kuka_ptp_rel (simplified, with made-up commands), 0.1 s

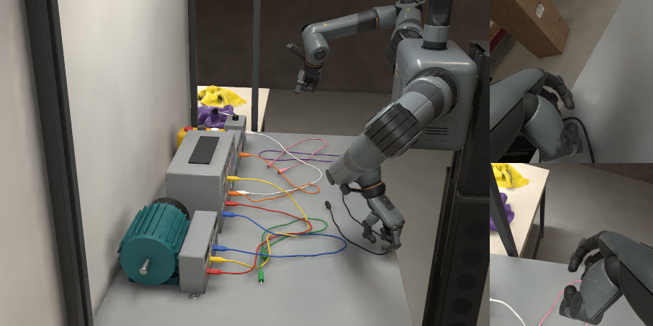R joints 107 122 -118 123 -116 82 -42, 408 -473 202, 36 5 -93, -29 -94 -17, 10, tips 17 28 107, 26 65 109, 6 44 75, -13 40 66. L joints 62 84 -108 138 -108 77 40, 175 265 25, 14 -3 -99, 85 -51 14, 10, tips 17 -28 107, 26 -64 108, 6 -44 75, -13 -40 67. Torso joints 730. Base. Camera 388 1640 847, 9 -91 -40, -99 -11 1

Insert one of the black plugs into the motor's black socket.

R: GRIP(9.8)
L: PTP_REL {A1 1.69, A2 -1.52, A3 2.22, A4 -2.31, A5 3.68, A6 1.61, A7 -1.40}
L: GRIP(10.1)
